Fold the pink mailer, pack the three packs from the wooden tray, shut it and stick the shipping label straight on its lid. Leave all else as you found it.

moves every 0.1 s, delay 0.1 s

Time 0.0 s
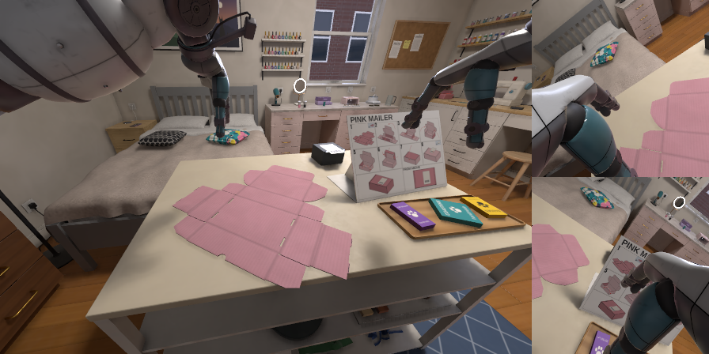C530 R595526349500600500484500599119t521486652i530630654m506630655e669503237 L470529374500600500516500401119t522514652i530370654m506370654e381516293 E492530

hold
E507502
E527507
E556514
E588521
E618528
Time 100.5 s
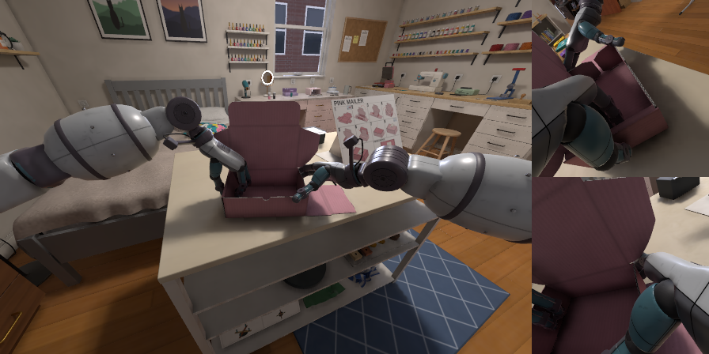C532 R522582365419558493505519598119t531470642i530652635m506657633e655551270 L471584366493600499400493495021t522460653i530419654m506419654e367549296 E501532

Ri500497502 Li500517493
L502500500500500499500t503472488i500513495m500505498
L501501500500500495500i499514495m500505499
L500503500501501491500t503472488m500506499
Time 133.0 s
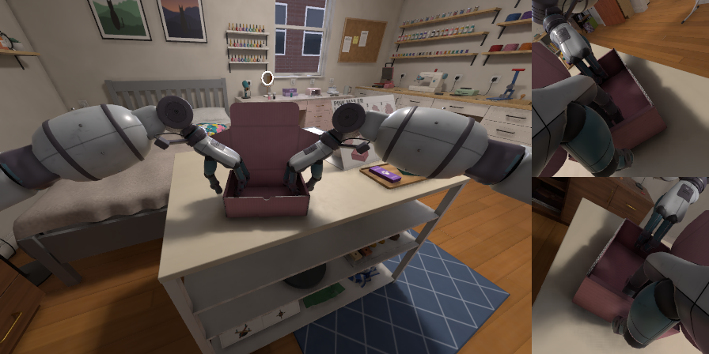C532 R529587369500600501400500497003t521546651i529569652m506570651e635544296 L470581366500600500400500496040t521471653i529410654m506412654e364549294 E501532

L496465493499496499500i500502500e494485495
L491472495498491499500i500502500
L486482498498486498500
L482488500498483497500
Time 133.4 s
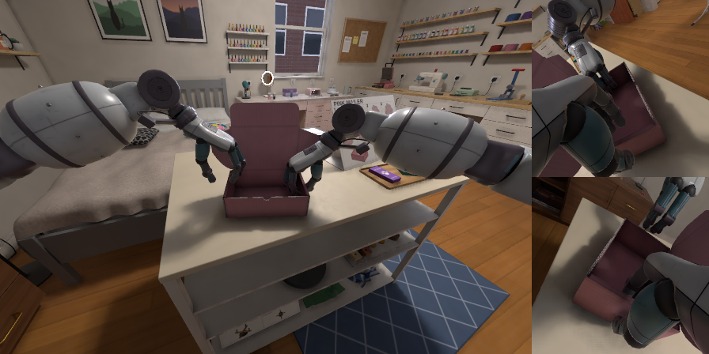C532 R529587369500600501400500497003t521546651i529569652m506570651e635544296 L468567363501600500401501487040t521472653i530412655m506412654e362544292 E501532

L480491501498482496500
L480491501498482496500
L481491500498482496500e481493476
L481491501498481496500
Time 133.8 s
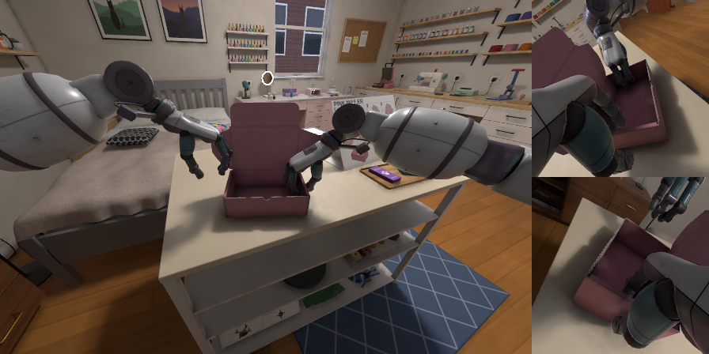C532 R529587369500600501400500497003t521546651i529569652m506570651e635544296 L460562362507600498408506461040t521472653i530412655m506412654e354542283 E501532

L481491501498481497500
L480491502499482497500
L481493505498482497500
L481495509498481497500
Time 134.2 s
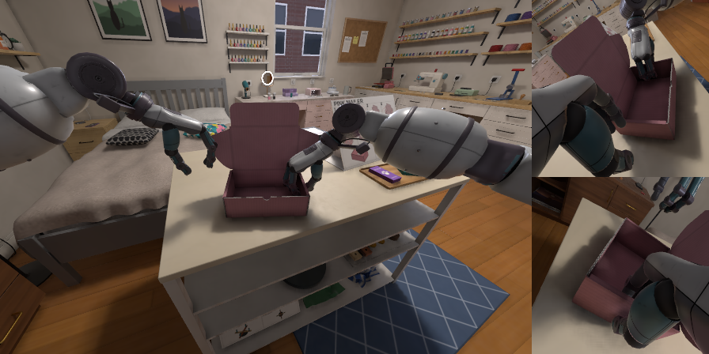C532 R529587369500600501400500497003t521546651i529569652m506570651e635544296 L451557361512599499422509438040t521472653i530412655m506412654e347539273 E501532

L482496511498481497500
L482496511498481498500e491493485
L482496510498482498500
L483496511498482498500
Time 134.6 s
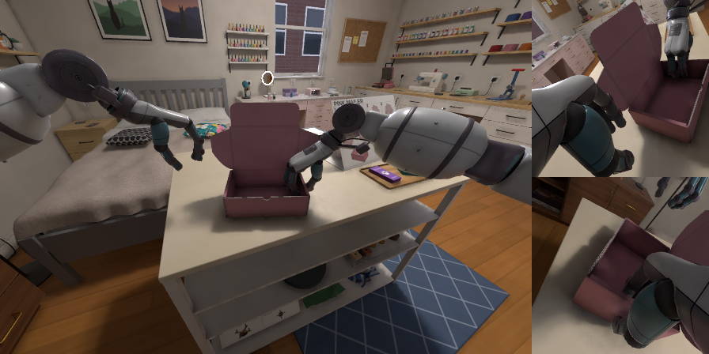C532 R529587369500600501400500497003t521546651i529569652m506570651e635544296 L444554365517599500443509418040t521472653i530412655m506412654e343538267 E501532

L486498515499481498500
L490499521499481499500
L497503529499481499500
L504506537500481500500
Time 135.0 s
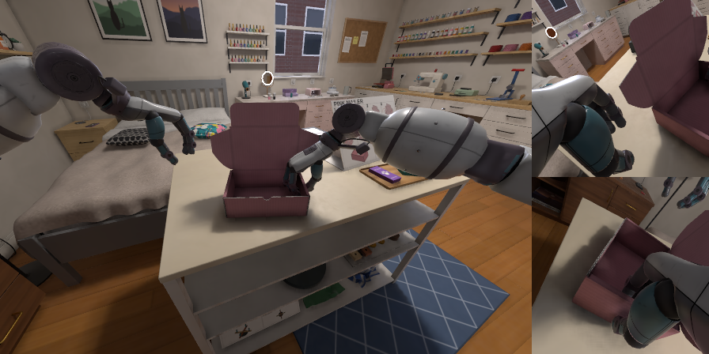C532 R529587369500600501400500497003t521546651i529569652m506570651e635544296 L438552371520598502468509406040t521472653i530412655m506412654e343536266 E501532

L507508540500481501500e517496528
L509508538500482501500e518495528
L519514526501486501500e518498526
L531521512501490501500e517503523
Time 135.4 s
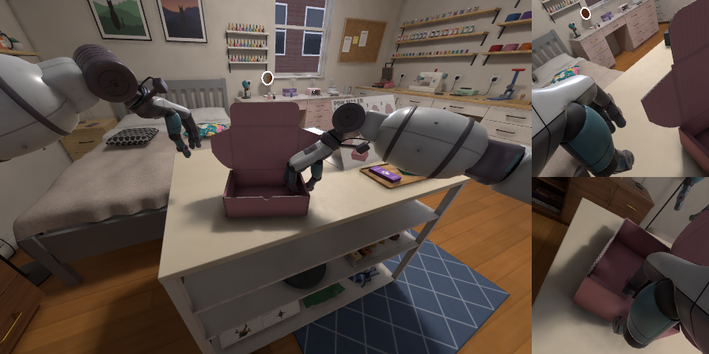C532 R529587369500600501400500497003t521546651i529569652m506570651e635544296 L440554384519598506491508401040t521472653i530412655m506412654e349535276 E501532

L539525504501493501500e518504523
L538524501500494501500
L524518501500496500500
L510508502
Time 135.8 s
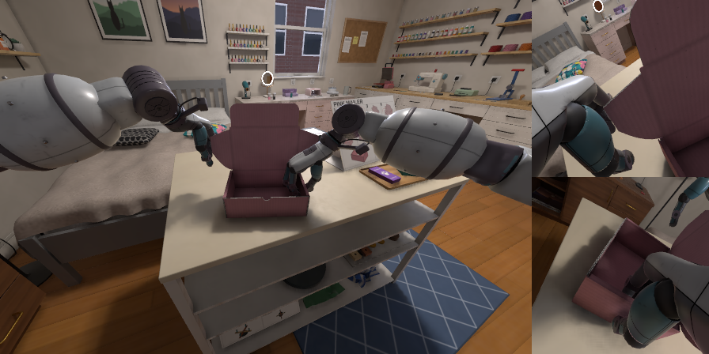C532 R529587369500600501400500497003t521546651i529569652m506570651e635544296 L456564387517598509504509400040t522472653i530412655m506412654e356537286 E501532

L500502502500500500500
hold
L500502503
R501518502
R501519502 L500503501
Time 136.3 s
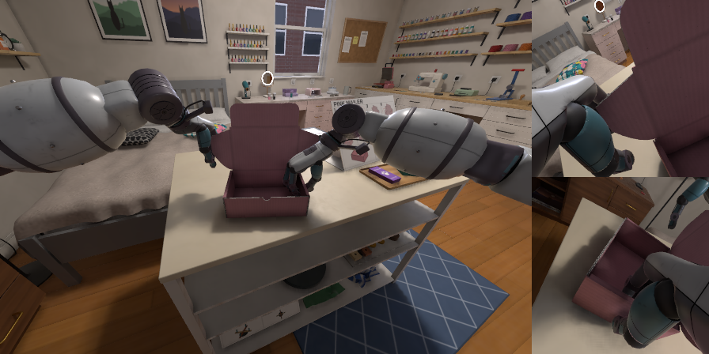C532 R529587369500600501400500497003t521546651i529569652m506570651e635544296 L456564386517598510504509401040t522472653i530412655m506412654e357537287 E501532

L499505490
L498506479
L499506473500501499500
L503505473500501498500e488500485
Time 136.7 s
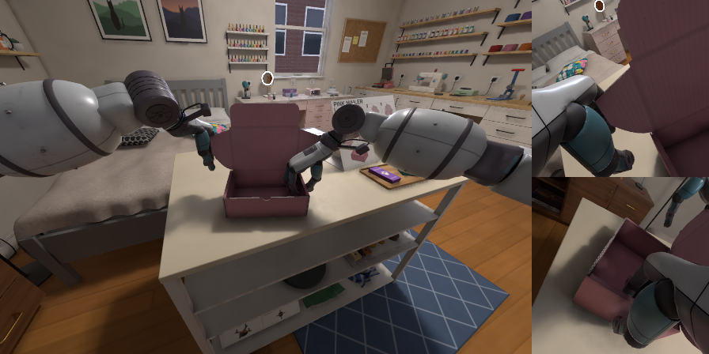C532 R529588369500600501400500497003t521546650i529569652m506570651e635544296 L456565383517598510504509401040t522472653i530412655m506412654e355538284 E501532

L509505474503501497500e488501485
L515505476507501497500e491504488
L519505482512501497500i500504499
L521506488516501498500
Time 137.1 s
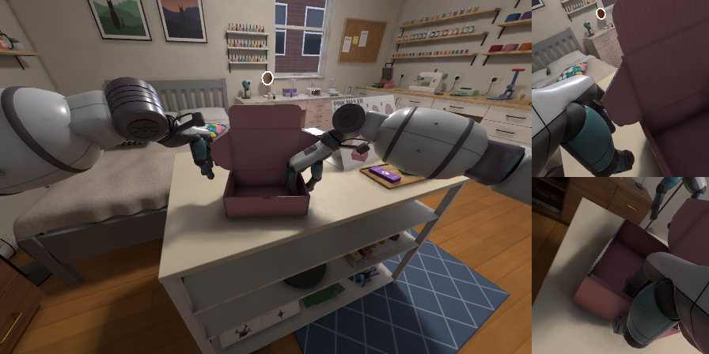C532 R529587369500600501400500497003t521546650i529569652m506570651e635544296 L459565370521597516504515401041t522472653i530409655m506412654e350539278 E501532

L522508492517500502500i500505499
L523509495517498506500
L525508500517497508500
L525507505516496509500i500503500e523509529
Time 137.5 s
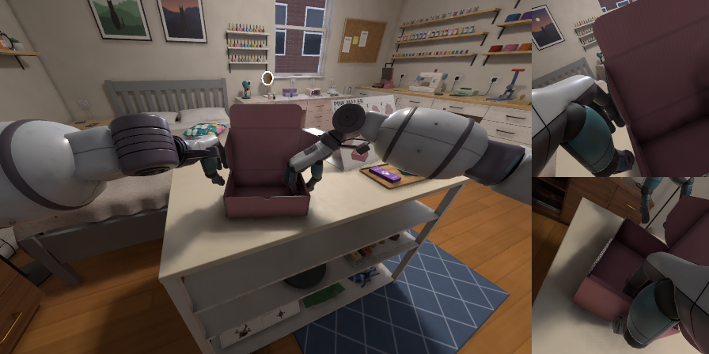C532 R529587369500600501400500497003t521546650i529569652m506570651e635544296 L468567366518590539504539408040t522472653i529412654m506412654e352544280 E501532

L524505511516495509500e528508532
L523505516516495508500e531510532
L521506522513496507500i501500500e530509529
L518507526510496506500i501499500
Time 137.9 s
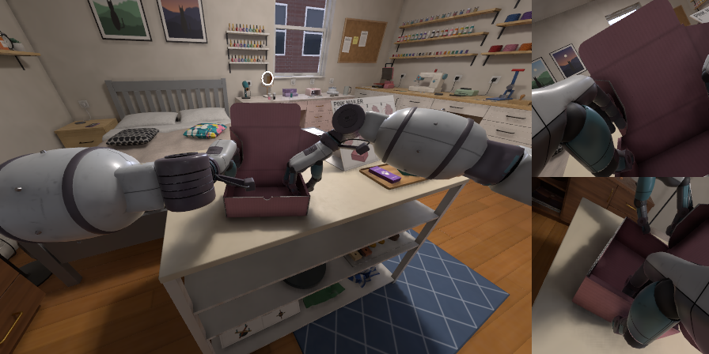C532 R529587369500600501400500497003t521546650i529569652m506570651e635544296 L477567370504580560504560420038t522472653i529415654m506412654e362548292 E501532

L513505525i501498500
L508505519i501496500
L503503512i500496501
Li500496501
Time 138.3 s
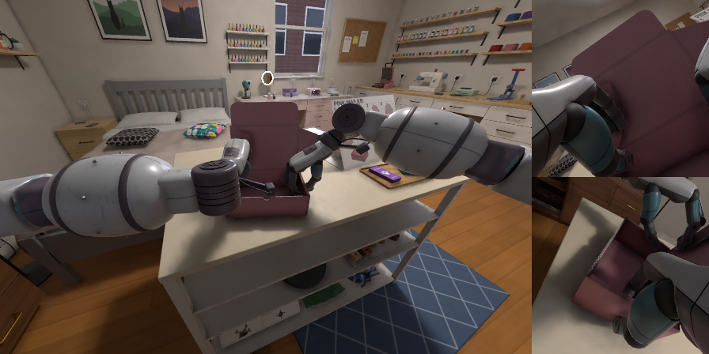C532 R529587369500600501400500497003t521546650i529569652m506570651e635544296 L482568377498574567503567426038t522472653i530415654m506412654e370550300 E501532

hold
Lm499499500
L497502499499501500500
L493501493497501499500i500496500
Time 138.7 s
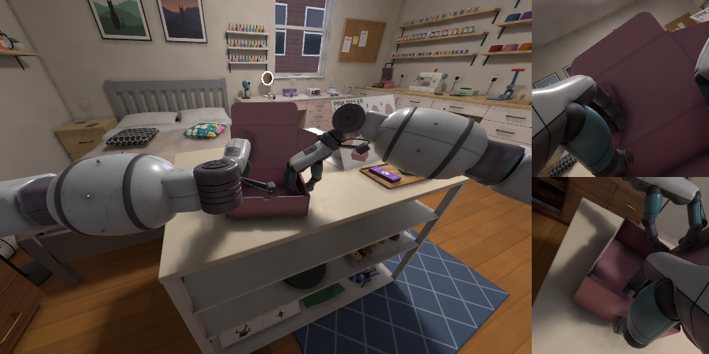C532 R529587369500600501400500497003t521546650i529569652m506570651e635544296 L482568379498574567503567426039t522472653i530413654m506412654e371551300 E501532

L488500485494502497500i500497500e483493485
L485500480492503496500m501500500e479491480
L482500482489503495500e474491476
L481501487486504494500e474491474
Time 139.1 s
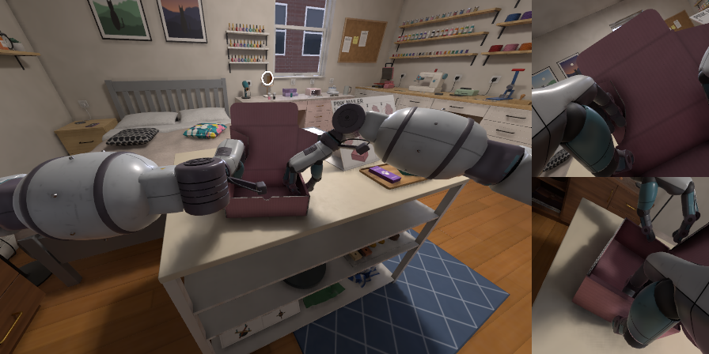C532 R529587369500600501400500497003t521546650i529569652m506570651e635544296 L478568372502578562503562422041t522472653i530411654m505411654e364549294 E501532

L480500493484505492500e474489471
L479499498483505491500i500501500e476488471
L477497503482504491500i500502500
L477497507482503493500
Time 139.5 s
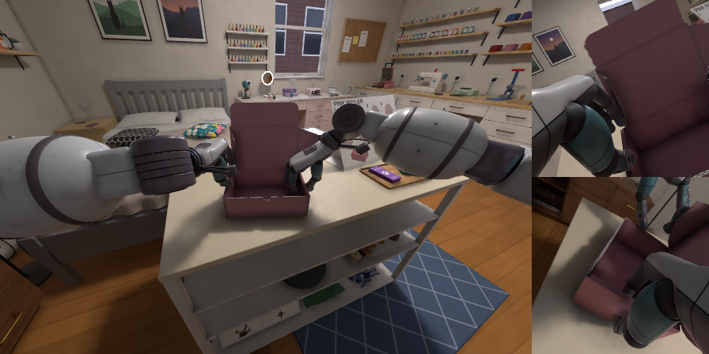C532 R529587369500600501400500497003t521546650i529569652m506570651e635544296 L471568367513587547504547412041t522472653i530410655m506411654e354544283 E501532

L478497512481502496500
L481497514482500499500
L488499511488500501500
hold
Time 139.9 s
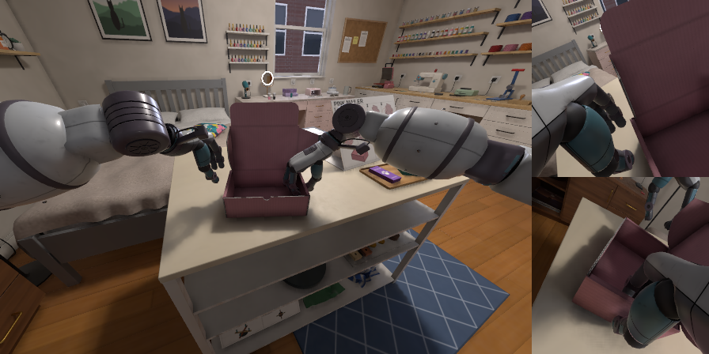C532 R529587369500600501400500497003t521546650i529569652m506570651e635544296 L462565368522596520504519402040t522472653i530412655m506411654e350540278 E501532

hold
L500502502
hold
hold
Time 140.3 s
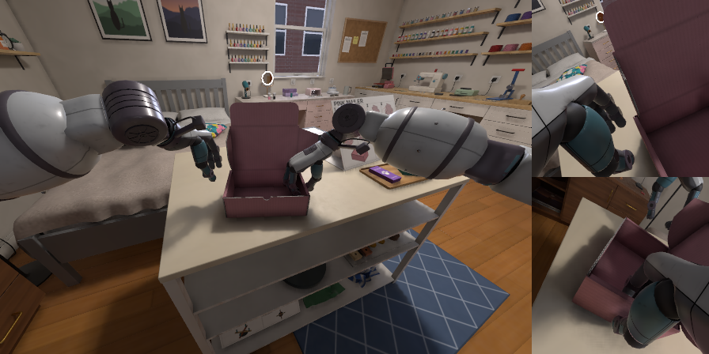C532 R529587369500600501400500497003t521546650i529569652m506570651e635544296 L460565368521596516503515401040t522472653i530412655m506411654e350539278 E501532

L501503504
L501504504
hold
hold
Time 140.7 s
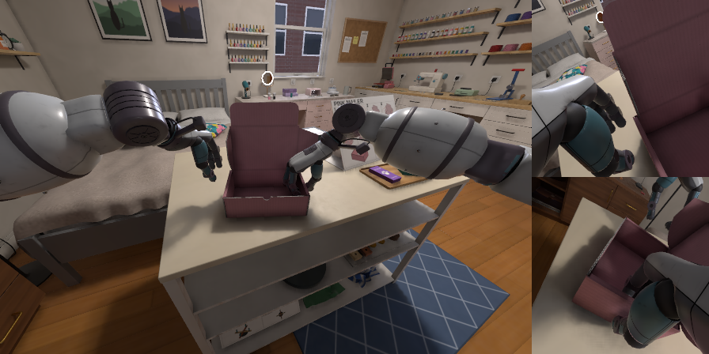C532 R529587369500600501400500497003t521546650i529569652m506570651e635544296 L460565369521596516503515401040t522472653i530412655m506411654e350539278 E501532

L500502503
hold
R501517502t502515495i500491497m500497499 L500501497500501501500t500497500i500503500m500503500
R501514502t500499500i500499500m500499500 L500499487499504502500t500496500i500505500m500504500e494494492
R501511503499499500500i500501500m500501500 L499496479499507503500t500496500m500504500e491492487
R501506502 L499495476499507504500t500496500i500505500m500504500
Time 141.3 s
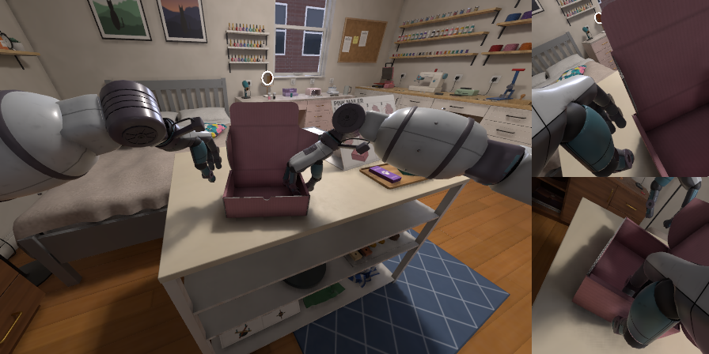C532 R529587369500600501400500497004t521546651i529569653m506571651e635544296 L460565367521597516502516401037t522470653i530413655m506413654e349538277 E501532

R501497501t500500499i500501500m500501500 L500494475499508504500t499500500i500501500m500501500
R501494500m500501500 L500494475499508504500t500493499i500505499m500502500
R500492500t500495500i500505500m500506500 L503496482500508504500t499500500i500501500
R499493501t500488502i500513501m500512502 L508500492499508504500t500499500i500501500m500501500
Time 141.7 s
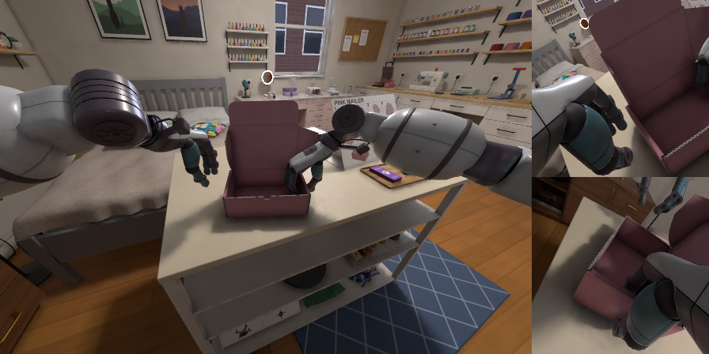C532 R529588369500600500400500496008t521543650i529571653m506572652e634544296 L460562355516598513489515402029t521466653i530418654m506417654e346536271 E501532

R500493502t500485502i500518501m500514502 L511502499499508503500t501491498i500506499m500503499
R500494501t501489502i500512501m500510502 L512502502499509503500t500500501i500500501m500501500
R500486498 L512501501500509504500t500498500i500501500
R500473493e502486499 L512500500500509504500t499505501i500496501m500500501e508496510
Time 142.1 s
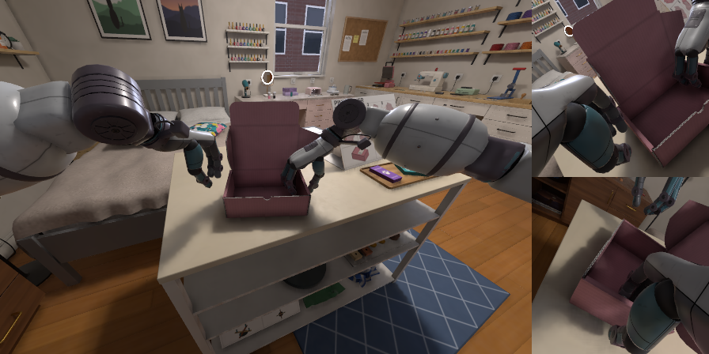C532 R529584369500600500400500496037t521530652i530588654m506586654e634543296 L464562353512599510476513404019t522460652i530423654m506419654e348536273 E501532

R502464491500501500500e504481496 L512500500500508503500i500498500e507495510
R504463491500504501500e507482494 L511500501500508503500e508496509
R509470494499508502500m500501500 L511501501500509503500
R516480497498514503500 L512501501500509504500
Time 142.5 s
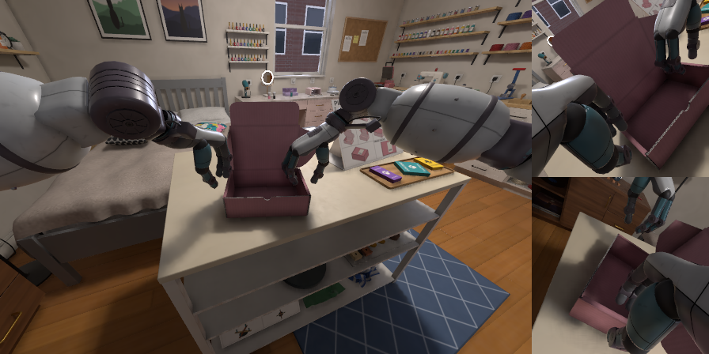C532 R530573367500600500400500497039t521528653i530588654m506587654e636537294 L468562353509599509465512407025t521464653i530420655m506419655e351534278 E501532

R520487499497518503500 L512501501500509504500
R521488499498519503500 L513501500499508503500
R520488500498519504500e520495477 L512500500499508503500
R520488499498519504500e520492475 L511500500500509504500
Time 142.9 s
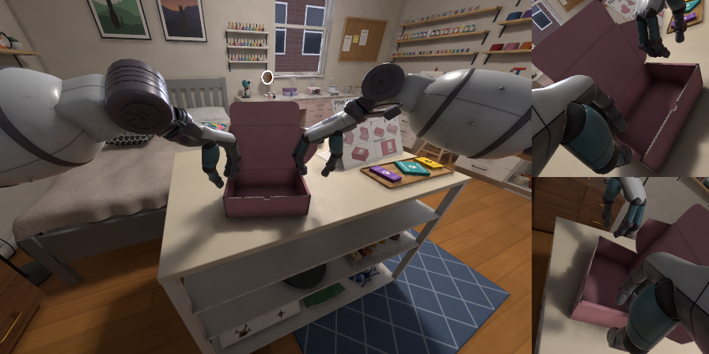C532 R537564365495600498403496522040t521528653i530588654m506588654e643534287 L474563353504600508451509413026t521465653i530419655m506419655e354534282 E501532

R521489499498519504500 L512501502500509504500
R520488499498519503500 L513502503500509503500
R520491502498519503500 L513505505500509502500
R519492506499519503500 L514507510500509501500
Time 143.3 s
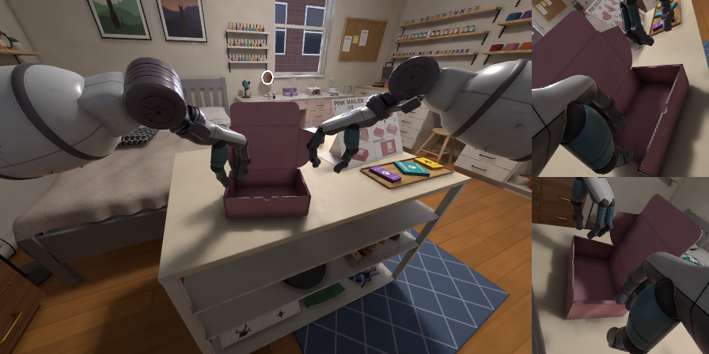C532 R546559365489599497413492548040t522528653i530588654m506588654e651532277 L479563354500600507440506420026t521465653i530419655m506419655e358533287 E501532

R519493508498519503500 L514509513500509501500
R518493509498519502500 L515510513500509501500
R518494509498519502500 L515509513500509501500e513502513
R518494509498519502500e507493488 L515509513500509501500e512501512
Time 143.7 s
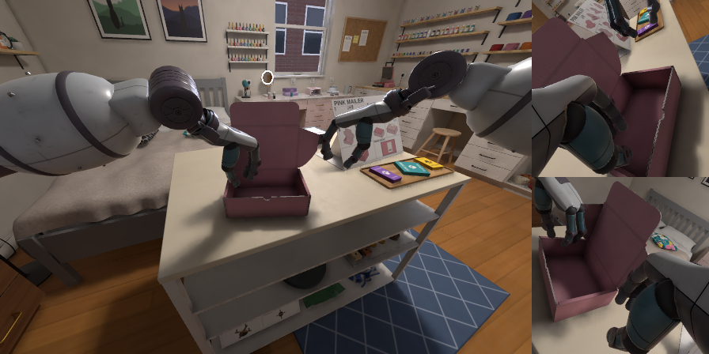C532 R553555368484599497430491571040t522528653i530588654m506588654e655531270 L485566359499600508430504429026t521465653i530419655m506419655e363535292 E501532

R517494511499519502500e505491490 L512512511500507500500
R513495515499519501500 L506519508500504500500
R506499522499519501500 L501525506
R497503531500519500500 L499528505
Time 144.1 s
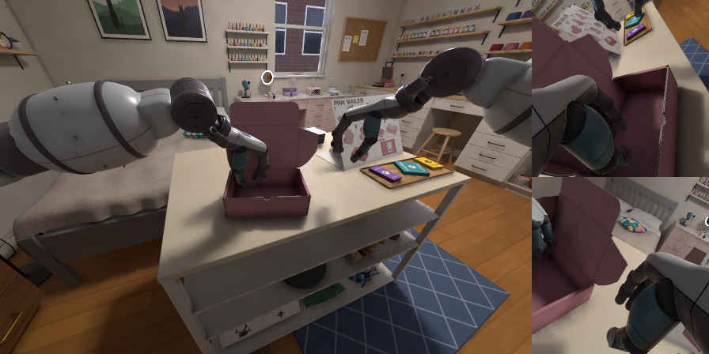C532 R560553372481598499450491586040t522528653i530588654m506588654e657528267 L489571363498600507423503436026t521465653i530419655m506419655e367537297 E501532

R492505537500519499500 L499528505
R490506539500519499500 L500527505
R485510531501517499500e481493525 L500524504e499509499
R474516515501513499500e483496522 L500522502
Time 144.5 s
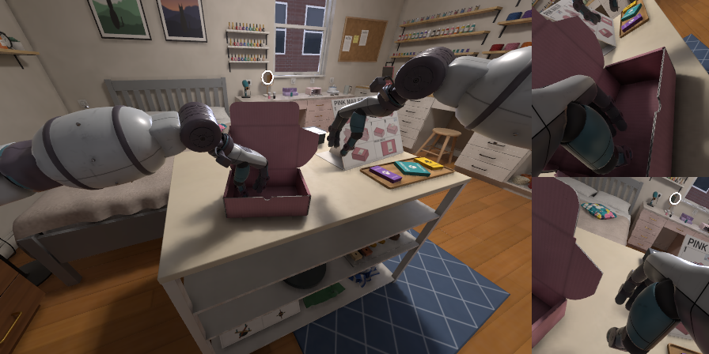C532 R558554388481598503479492597040t522528653i530588654m506588654e651526276 L489583365498600507423503436026t521465653i530419655m506419655e367543297 E501532

R464521502501509499500e485499519 L499519500
R460524497501507499500e484503520 L499518499
R467519497501504499500e487503516 L500517500
R484513499500502500500e493501508 L500518501t501501501
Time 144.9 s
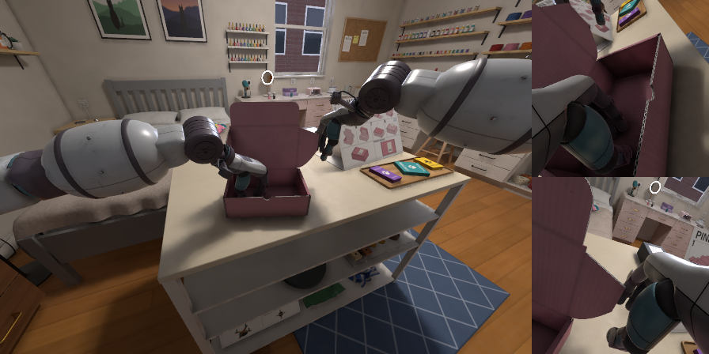C532 R545562391482598507494491599040t522528653i530588654m506588654e644525285 L489590366498600508423503436024t520464653i530419655m506419655e367545297 E501532

R497505502e499500501
R501502503500500500500 Lt502502502
R500503502
Lt503503502
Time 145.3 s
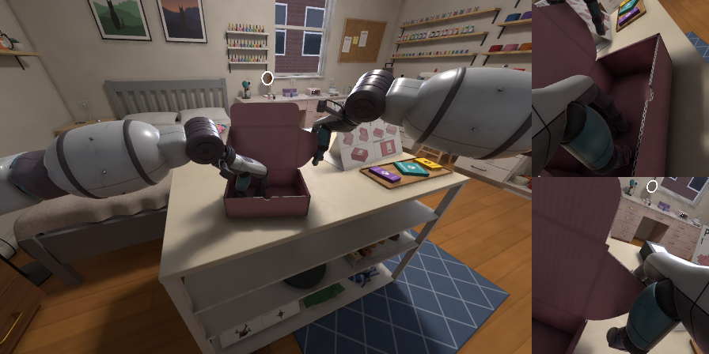C532 R541565391482598508496491600040t522528653i530588654m506588654e642526288 L489590366497600507423503436024t520463653i530420655m506419655e367545298 E501532

Lt504503501
hold
R501502503 Lt504504501
hold
R500502503 Lt505504502
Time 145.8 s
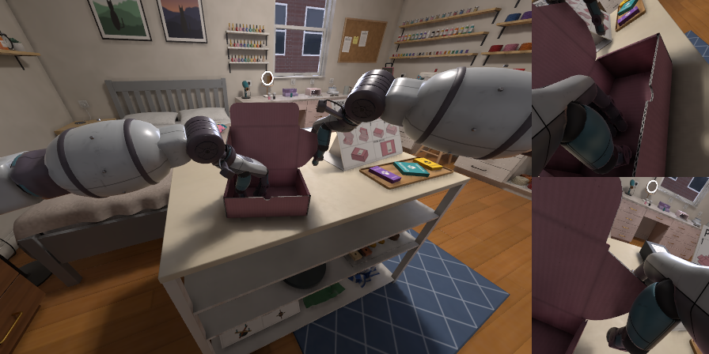C532 R541564391482598508496491600040t522528653i530588654m506588654e642526288 L489590366497600507423502436024t520464653i530420655m506419655e367545298 E501532

hold
hold
L500502502500500500500t505505502
Lt505505501
Lt504505501
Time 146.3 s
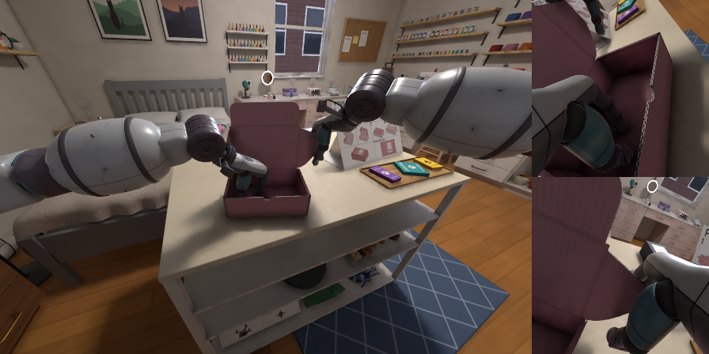C532 R541565391482598508496491600040t522528653i530588654m506588654e642525287 L489589366496600506423501437026t523466654i530419655m506419655e368544297 E501532

Lt501501500
Lt500500499
hold
Lt499500500
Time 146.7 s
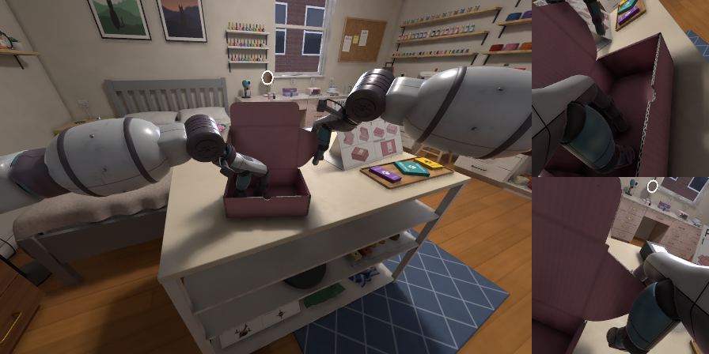C532 R541564391482598508496491600040t522528653i530588654m506588654e642525287 L489589366497600507423502437027t524466654i530419655m506419655e368545297 E501532

L500500500500500500500
Lt499499500
Lt499499500
Lt498498500
hold
Lt498501500i500498500m500498500
hold
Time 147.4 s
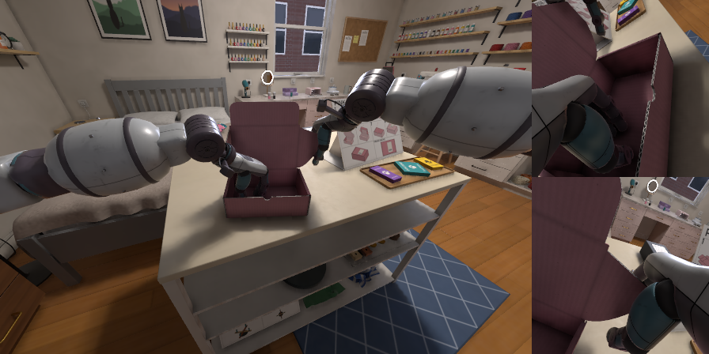C532 R541564391482598508496491600040t522528653i530588654m506588654e642525287 L489589366497600507423502437025t522465654i530419655m506419655e368545297 E501532

hold
hold
R501501494
R504502483500499500500
R504503474 Lt501500500
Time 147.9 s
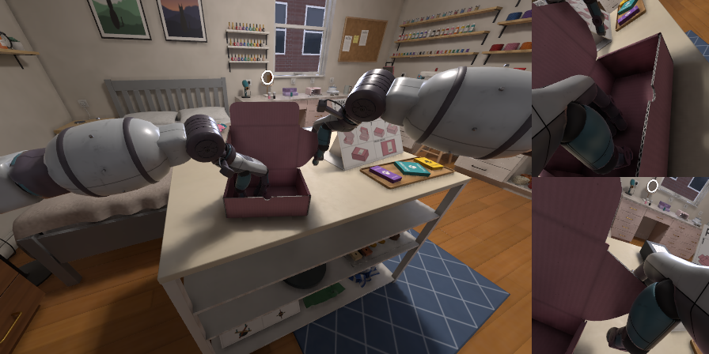C532 R541565390482598508496491600040t522528653i530588654m506588654e643526286 L489589366497600507423502437029t521466654i530418655m506417655e368545297 E501532

R502502471500499502500
R498502472501499503500e514503483
R493502473504499503500i500500501e512501484
R488503476508499503500
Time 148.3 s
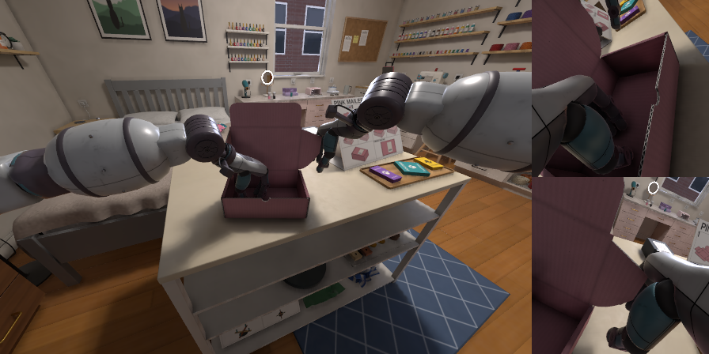C532 R542565380481598508495490599040t522528653i530588654m506588654e649527280 L489589366497600507423502437029t521466654i530418655m506417655e368545297 E501532

R484504481512499503500
R482506486515500502500
R480506489516501499500 L500501501
R479507492517502496500
